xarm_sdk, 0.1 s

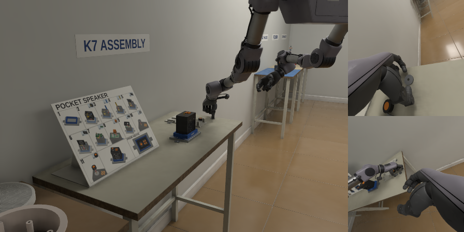R 475 -77 193, -66 63 -41, 75 48 -46, 43, tips 15 18 124, 23 76 126, 5 76 125, -11 40 66, -27 37 59. L 556 202 7, 0 0 -100, -97 25 0, 23, tips 15 -20 109, 23 -73 110, 5 -43 74, -11 -40 66, -27 -38 59. Base. Camera -999 869 491, 93 -26 -27, -27 -96 0
right.set_servo_cartesian([474.6, -76.9, 193.3, -131.7, -52.1, 81.5])
right.set_gripper_position(383)
right.move_thumb(15.2, 17.7, 124.2)
right.move_index(23.1, 76.1, 125.6)
right.move_middle(5.0, 75.6, 125.0)
right.move_ring(-11.3, 40.4, 66.0)
right.move_little(-27.0, 37.4, 59.4)
left.set_servo_cartesian([556.4, 202.4, 7.0, 179.9, -0.1, -104.3])
left.set_gripper_position(206)
left.move_thumb(15.5, -19.8, 108.7)
left.move_index(23.3, -72.9, 109.7)
left.move_middle(5.0, -43.4, 74.5)
left.move_ring(-11.3, -39.7, 66.2)
left.move_little(-27.1, -37.8, 59.3)
base.move(0.0, 0.0, 0.0)

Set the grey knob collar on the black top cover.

right.set_servo_cartesian([474.6, -76.9, 193.4, -131.7, -52.1, 81.5])
right.move_thumb(15.0, 17.2, 124.2)
right.move_index(23.4, 76.1, 125.5)
right.move_middle(5.0, 75.7, 125.0)
right.move_ring(-11.4, 40.4, 66.1)
right.move_little(-27.2, 37.4, 59.5)
left.set_servo_cartesian([556.4, 202.4, -4.0, 179.9, -0.1, -104.2])
left.set_gripper_position(205)
left.move_thumb(15.6, -20.0, 109.0)
left.move_index(23.2, -73.0, 109.8)
left.move_middle(5.0, -43.4, 74.7)
left.move_ring(-11.4, -39.5, 65.7)
left.move_little(-27.1, -37.0, 59.3)
base.move(-0.1, 0.0, 0.0)
